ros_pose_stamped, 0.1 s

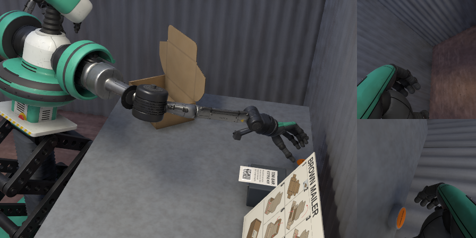R 450 -819 842, 18 -71 -68, 97 25 0, 71, tips 15 4 125, 21 90 125, 4 91 125, -13 92 121, -27 89 109. L 432 358 934, 20 9 -97, -85 50 -13, 40, tips 15 -19 125, 21 -75 125, 4 -74 125, -12 -75 121, -28 -77 109. Base. Camera -768 -1324 1727, 65 55 -53, 66 -75 4
right_pose: {position: {x: 0.4499, y: -0.8187, z: 0.8424}, orientation: {x: 0.563, y: 0.725, z: -0.242, w: 0.315}}
right_gripper: {position: 0.0709}
right_thumb: {thumb_x: 0.0152, thumb_y: 0.0043, thumb_z: 0.1245}
right_index: {index_x: 0.0212, index_y: 0.0895, index_z: 0.1252}
right_middle: {middle_x: 0.0039, middle_y: 0.0909, middle_z: 0.1251}
right_ring: {ring_x: -0.0129, ring_y: 0.0917, ring_z: 0.1214}
right_little: {little_x: -0.0268, little_y: 0.0891, little_z: 0.1091}
left_pose: {position: {x: 0.4317, y: 0.3584, z: 0.9336}, orientation: {x: -0.498, y: 0.860, z: -0.011, w: 0.112}}
left_gripper: {position: 0.0403}
left_thumb: {thumb_x: 0.0149, thumb_y: -0.0192, thumb_z: 0.1245}
left_index: {index_x: 0.0206, index_y: -0.0746, index_z: 0.1253}
left_middle: {middle_x: 0.0042, middle_y: -0.0745, middle_z: 0.1251}
left_ring: {ring_x: -0.0124, ring_y: -0.0750, ring_z: 0.1213}
left_little: {little_x: -0.0277, little_y: -0.0772, little_z: 0.1092}
base: {forward: 0.0000, left: 0.0000, turn_left: 0.000}

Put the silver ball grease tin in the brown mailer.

right_pose: {position: {x: 0.4585, y: -0.8341, z: 0.8240}, orientation: {x: 0.563, y: 0.724, z: -0.243, w: 0.316}}
right_gripper: {position: 0.0712}
right_thumb: {thumb_x: 0.0152, thumb_y: 0.0033, thumb_z: 0.1245}
right_index: {index_x: 0.0212, index_y: 0.0905, index_z: 0.1252}
right_middle: {middle_x: 0.0039, middle_y: 0.0896, middle_z: 0.1251}
right_ring: {ring_x: -0.0129, ring_y: 0.0913, ring_z: 0.1214}
right_little: {little_x: -0.0277, little_y: 0.0922, little_z: 0.1078}
left_pose: {position: {x: 0.4322, y: 0.3580, z: 0.9334}, orientation: {x: -0.498, y: 0.860, z: -0.010, w: 0.111}}
left_gripper: {position: 0.0405}
left_thumb: {thumb_x: 0.0146, thumb_y: -0.0197, thumb_z: 0.1245}
left_middle: {middle_x: 0.0045, middle_y: -0.0742, middle_z: 0.1251}
left_little: {little_x: -0.0277, little_y: -0.0773, little_z: 0.1092}
base: {forward: 0.0001, left: 0.0000, turn_left: -0.001}
